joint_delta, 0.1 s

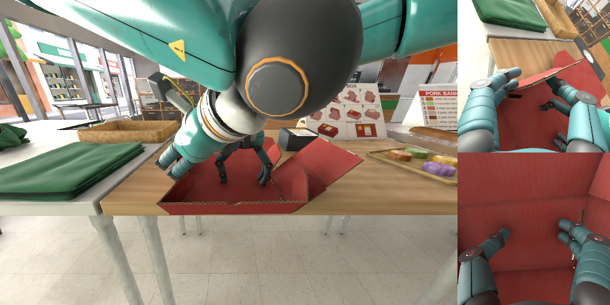R joints 93 29 -86 68 -89 75 -32, 540 -37 20, 2 0 -100, 0 -100 0, 80, tips 0 -48 145, 12 48 147, -12 49 147. L joints 102 25 -97 110 -127 116 87, 468 87 124, 67 54 -52, 75 -47 47, 42, tips 0 29 146, 12 -28 147, -12 -33 147. Torso joints 477. Base. Head 0 22. Camera 199 -1 228, 93 0 -37, 0 -100 0

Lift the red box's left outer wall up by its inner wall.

R490505500505495483499497t500500500i500500500m500494502 L503499504493505496501485t500501499i500500500m500510498 T499 B500500500 E500501
